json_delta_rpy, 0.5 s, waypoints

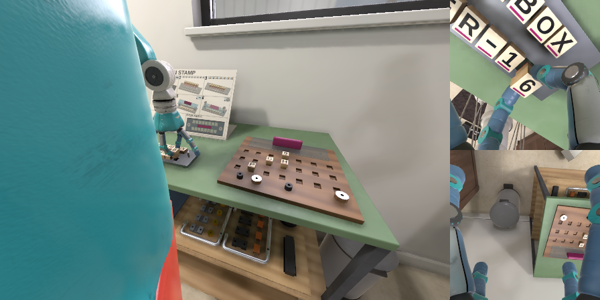R 450 -108 410, -1 0 -100, 0 100 0, 126, tips 0 -73 123, 72 0 123, 0 72 123, -72 0 123. L 189 520 50, 0 -1 -100, 76 66 0, 18, tips 0 16 122, 97 0 107, 0 -15 123, -83 0 118. Base. Head 60 30. Camera 122 78 290, 43 75 -50, 87 -50 0

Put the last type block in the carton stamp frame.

{"right": {"position": {"x": 0.1, "y": 0.0, "z": 0.0}}, "left": {"position": {"x": -0.2, "y": -0.1, "z": -10.5}, "rotation": {"roll": -1.1, "pitch": 0.1, "yaw": 0.5}, "grip": 0.03, "thumb": {"thumb_x": 0.0, "thumb_y": -16.6, "thumb_z": -9.6}, "index": {"index_x": 0.3, "index_y": 0.0, "index_z": -0.4}, "middle": {"middle_x": 0.0, "middle_y": 24.2, "middle_z": -14.1}, "ring": {"ring_x": 1.0, "ring_y": 0.0, "ring_z": 0.2}}, "base": {"forward": 0.0, "left": 0.1, "turn_left": 0.0}}
